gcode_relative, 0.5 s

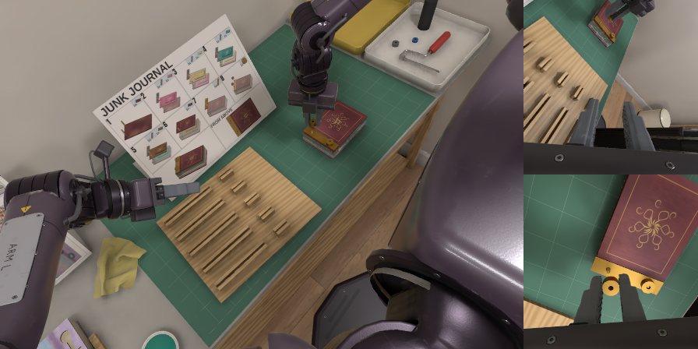R 469 -238 95, 0 0 -100, -92 -40 0, 18. L 496 133 250, -32 -76 -57, -71 -21 67, 26. Base. Camera 118 250 831, 41 -33 -85, -77 -63 -13

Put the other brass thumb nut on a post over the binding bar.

T1 G91 G1 X1.7 Y1.0 Z-4.7 A0.0 B0.0 C0.0 S0.1
